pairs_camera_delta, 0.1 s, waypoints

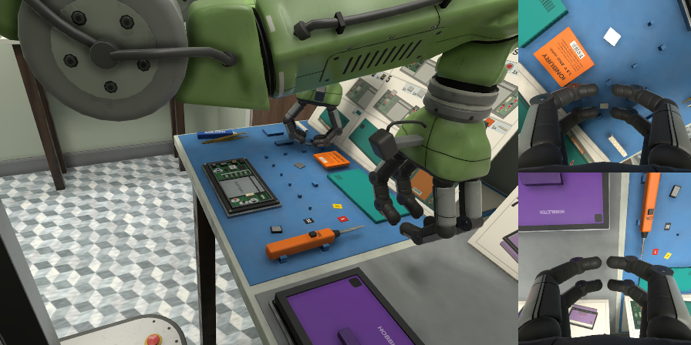R 184 66 419, -6 85 53, -38 -51 77, 6, tips 18 -11 131, 18 11 131, -18 11 130, -18 -11 131. L 109 -64 757, -15 91 38, -97 -21 12, 16, tips 19 16 131, 18 -16 131, -18 -16 131, -18 16 130. Base. Camera 350, 6 -85 -53

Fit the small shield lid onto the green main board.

R: position x=+0 y=+0 z=+0 rotation rx=-0.2 ry=+0.1 rz=-0.2 thumb thumb_x=+0 thumb_y=+0 thumb_z=+0 index index_x=+0 index_y=+0 index_z=+0 middle middle_x=+0 middle_y=+0 middle_z=+1 ring ring_x=+0 ring_y=+0 ring_z=+0 | L: position x=+0 y=+7 z=+4 rotation rx=+0.0 ry=+0.4 rz=+0.2 thumb thumb_x=+0 thumb_y=+0 thumb_z=+0 index index_x=+0 index_y=+0 index_z=+0 middle middle_x=+0 middle_y=+0 middle_z=+0 ring ring_x=+0 ring_y=-1 ring_z=+0 | base forward=+0 left=+0 turn_left=+0.0
